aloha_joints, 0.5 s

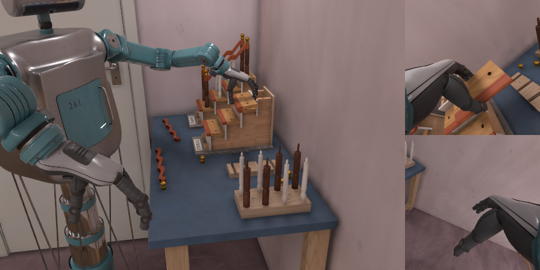R joints 63 57 -26 76 71 -82 -11, 548 -459 1257, 5 3 -100, 96 26 6, 96, tips 15 -12 123, 21 106 124, 4 106 125. L joints 25 67 -18 108 36 -74 54, 490 470 1138, 13 5 -99, -87 -46 -14, 73, tips 15 -4 124, 21 -92 126, 4 -92 125. Torso joints 471. Base. Camera 863 -806 1597, -36 83 -42, 92 38 -4
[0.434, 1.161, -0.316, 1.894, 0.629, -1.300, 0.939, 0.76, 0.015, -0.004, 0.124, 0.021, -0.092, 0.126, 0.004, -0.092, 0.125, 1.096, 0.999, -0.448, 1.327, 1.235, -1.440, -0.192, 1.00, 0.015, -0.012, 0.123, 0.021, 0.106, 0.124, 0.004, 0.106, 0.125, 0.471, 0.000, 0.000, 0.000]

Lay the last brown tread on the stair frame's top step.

[0.403, 1.254, -0.237, 1.570, 0.753, -1.005, 0.702, 0.61, 0.016, -0.028, 0.123, 0.021, -0.078, 0.126, 0.004, -0.083, 0.124, 1.096, 0.999, -0.448, 1.327, 1.234, -1.440, -0.192, 1.00, 0.015, -0.012, 0.123, 0.021, 0.106, 0.124, 0.004, 0.106, 0.125, 0.471, 0.000, 0.000, 0.000]
